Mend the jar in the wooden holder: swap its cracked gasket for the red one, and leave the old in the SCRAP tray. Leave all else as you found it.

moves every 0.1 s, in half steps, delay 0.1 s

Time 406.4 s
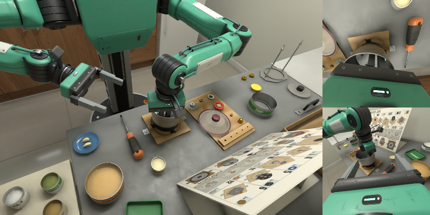C547 R469592342594526478477500403110e328554359 L506625344500600501401500487008e571578411

L503502503498384499500
L502502504498384499500
L502502504500384500500
L502502504502384501500
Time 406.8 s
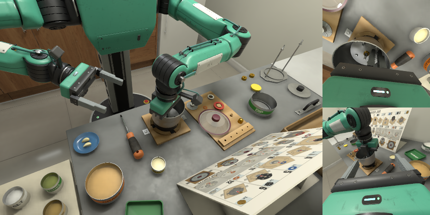C547 R469592342594526478477500403110e328554359 L506625344500600500452500412008e571580411

L502502504502382501500e497512500
L502502504500384500500
L502502504501382498500
L500502506503382500500
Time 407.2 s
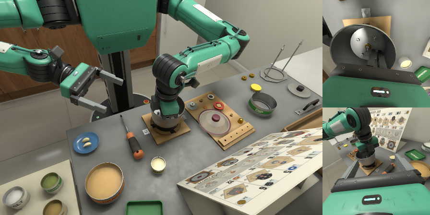C547 R469592342594526478477500403110e328554359 L506625344500600499533499406008e571582411

L500502506502384501500e497514500
L500502506502384501500
L502502507502384501500
L502502507500392500500
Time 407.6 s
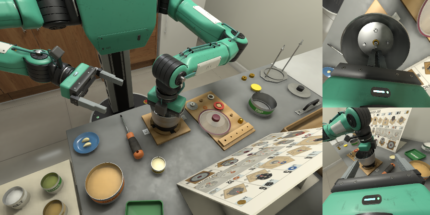C547 R469592342594526478477500403110e328554359 L506625344500600499593500462008e570585411

L500502506502430501500
L500502506502472501500
hold
hold
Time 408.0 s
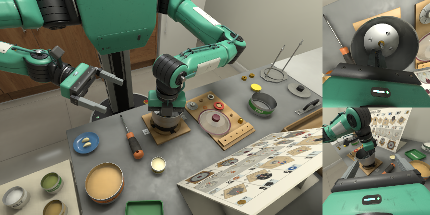C547 R469592342594526478477500403110e328554359 L506625344500600499600500503008e569587411

L500502506501500498510
L500502506501500498507e498492496
Le500498500
hold
L502500504
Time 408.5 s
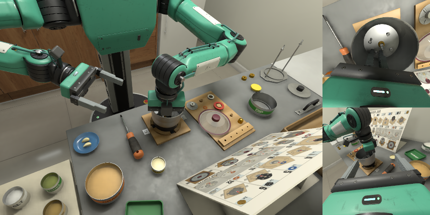C547 R469592342594526478477500403110e328554359 L506625344501600500600499502015e569586411

L502488507
L502478507500508500500
L503480505500546500500
L502492504502588501500
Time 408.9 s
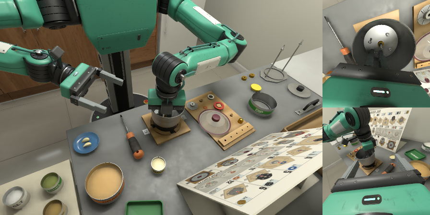C547 R469592342594526478477500403110e328554359 L506623344500600500600500500015e570586411

L500498503502608501500e504486501
L500498503499614502500
L500496503499614502500
L500498503500614500500
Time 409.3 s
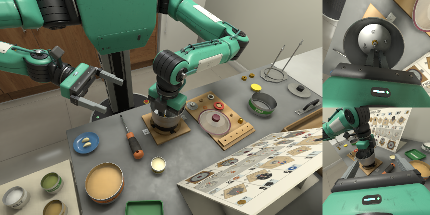C547 R469592342594526478477500403110e328554359 L506623345500600500575500434015e570583411

L500498503500614500500e500486497
L500498503500614500500
L502498501500614500500
L500498503500614500500
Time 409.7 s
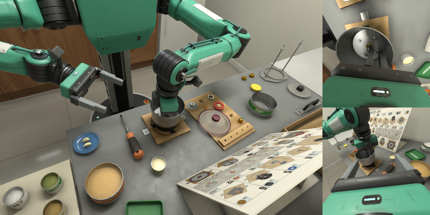C547 R469592342594526478477500403110e328554359 L506623345500600501512501401015e571580411

L500498503499614502500e500488497
L500498503499614502500
L502498501500614500500
L500498503500616500500
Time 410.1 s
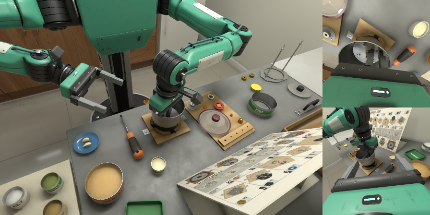C547 R469592342594526478477500403110e328554360 L506623345500600500435500424015e571578411

L500498503500616500500e500492500
L502498504499614502500
L500498503499614502500
L500502503500606500500
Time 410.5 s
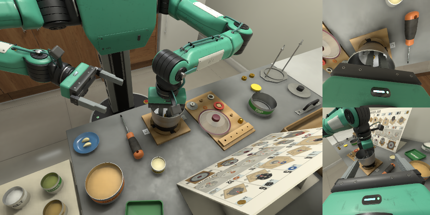C547 R469592342594526478477500403110e328554359 L506622345500600500400501499015e571577411

L500510500500568500500
L500520497500526500500
L500516500
hold
